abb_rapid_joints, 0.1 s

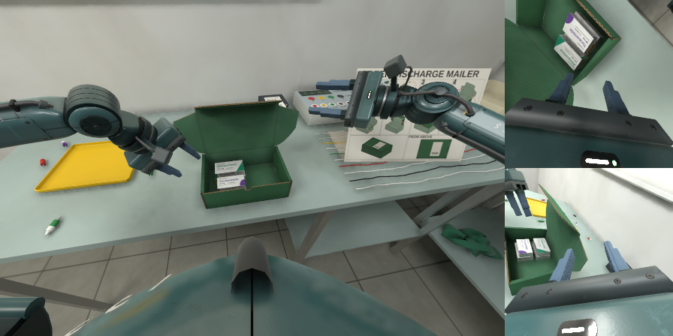R joints 68 66 -64 106 -45 28 -91, 535 -162 251, 50 85 -16, 72 -30 62, 56. L joints 105 63 -102 127 85 -60 102, 431 170 126, 35 -33 -88, -50 73 -47, 56. Torso joints 362. Base. Head 0 46. Camera 110 0 441, 70 0 -72, 0 -100 0
T_ROB_R: MoveAbsJ [68.3,66.2,-63.7,106.3,-44.9,28.4,-90.9], vmax, fine, tool0;
T_ROB_R: g_MoveTo 55.8;
T_ROB_L: MoveAbsJ [104.8,63.0,-102.3,126.8,85.2,-59.8,101.9], vmax, fine, tool0;
T_ROB_L: g_MoveTo 56.3;
Set_torso [362.1];
Set_base [0.0,0.0,0.0];
Set_head [-0.1,45.9];

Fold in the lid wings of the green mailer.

T_ROB_R: MoveAbsJ [62.2,64.5,-62.1,104.8,-37.7,23.8,-88.7], vmax, fine, tool0;
T_ROB_L: MoveAbsJ [100.9,70.8,-99.9,124.7,92.9,-50.9,100.9], vmax, fine, tool0;
